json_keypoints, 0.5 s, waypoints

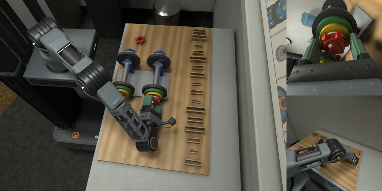R 500 -154 95, 4 100 0, 49 -1 -87, 67. Base. Camera 575 -585 1006, -12 45 -89, 99 12 -7
{"arm": {"points": [495.6, -274.1, 94.5, 478.6, -153.6, 132.9, 521.5, -154.9, 57.1]}, "base": [0.0, 0.0, 0.000]}

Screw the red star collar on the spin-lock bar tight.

{"arm": {"points": [494.8, -274.7, 94.1, 456.6, -152.8, 94.5, 543.6, -156.8, 95.2]}}
